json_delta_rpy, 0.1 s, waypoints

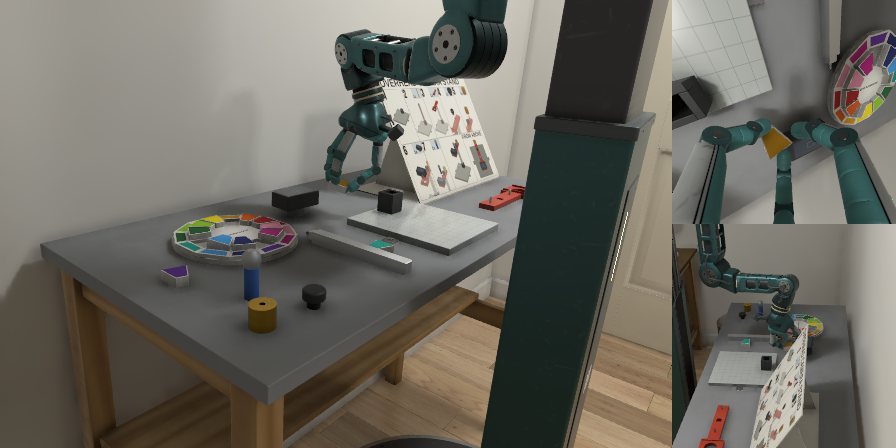R 318 -51 80, 20 34 -92, 73 58 37, 33, tips 0 -27 153, 16 9 150, -25 14 153. Base. Camera -220 762 317, 53 -79 -32, -82 -57 5

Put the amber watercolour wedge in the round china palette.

{"arm": {"position": {"x": -0.9, "y": 64.4, "z": 8.8}, "rotation": {"roll": 4.3, "pitch": -4.6, "yaw": -9.8}, "grip": 0.12, "thumb": {"thumb_x": 0.0, "thumb_y": 7.5, "thumb_z": -2.4}, "index": {"index_x": 0.0, "index_y": -0.1, "index_z": 0.0}, "middle": {"middle_x": 9.3, "middle_y": -5.2, "middle_z": -3.2}}, "base": {"forward": -0.1, "left": 0.0, "turn_left": 0.0}}
